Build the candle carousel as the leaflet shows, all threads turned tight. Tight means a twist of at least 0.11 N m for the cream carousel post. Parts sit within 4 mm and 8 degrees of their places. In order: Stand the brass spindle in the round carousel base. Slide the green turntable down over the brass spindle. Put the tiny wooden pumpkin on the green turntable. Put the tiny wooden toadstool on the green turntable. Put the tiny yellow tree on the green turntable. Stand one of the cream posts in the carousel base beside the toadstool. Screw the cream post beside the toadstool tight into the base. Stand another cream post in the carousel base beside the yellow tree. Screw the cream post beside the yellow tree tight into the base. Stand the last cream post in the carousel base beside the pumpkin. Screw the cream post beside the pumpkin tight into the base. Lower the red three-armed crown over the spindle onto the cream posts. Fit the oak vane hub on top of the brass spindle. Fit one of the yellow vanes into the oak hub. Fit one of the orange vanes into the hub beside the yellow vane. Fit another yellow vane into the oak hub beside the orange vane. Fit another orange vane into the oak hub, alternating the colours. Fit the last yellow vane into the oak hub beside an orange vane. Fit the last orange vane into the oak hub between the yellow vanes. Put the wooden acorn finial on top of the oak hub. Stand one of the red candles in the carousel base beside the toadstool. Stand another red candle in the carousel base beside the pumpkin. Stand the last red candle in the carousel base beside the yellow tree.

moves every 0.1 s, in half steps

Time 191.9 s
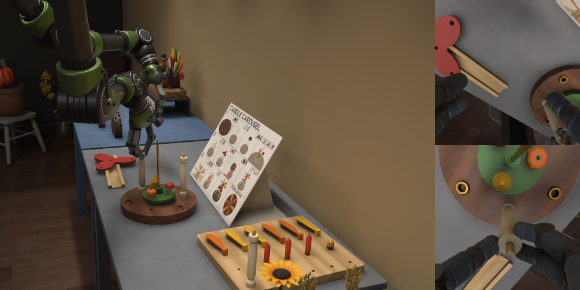C519 R446636613499600499440499420011t500485643i512514645m488513645e429571513 L446614667494599488578497438075t500547645i512454647m488455647e383546616

R503498498499622498500t500519491i500483493
R502496496500630497500t500518492i500484494m500485494
R502496496500632497500t500517492i500485494m500486494
R501496494500632497500t500516493i500486494
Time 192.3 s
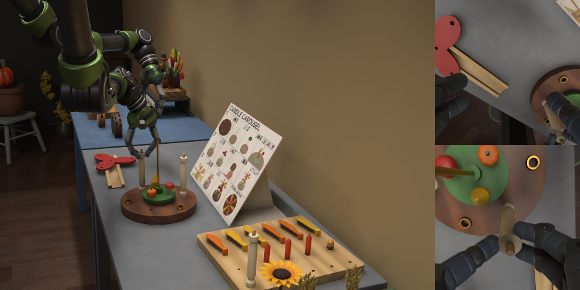C519 R446636613499600499401499487011t500485643i512514646m488513645e427567523 L445614667494599488578497438075t500547645i512454647m488455647e383546616

R501498494500632500500t500515494i500487495m500487495
R500498493500632500500
R498498494499624498500t500508497i500493498m500493498
R498498497499610498500t500501500i500499500m500499500
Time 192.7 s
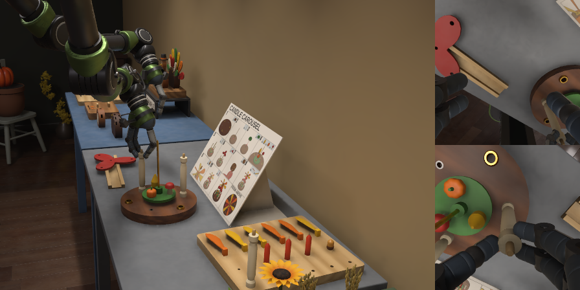C519 R446636613499600501421499561012t500485643i512514646m488513645e428561537 L446614667494599488578497438075t500547645i512454647m488455647e383546616

R498500497497580500500t500501500i500499500m500499500
R499500496498544501500m500499500
R499500496500518500500t500502499
Ri500499499
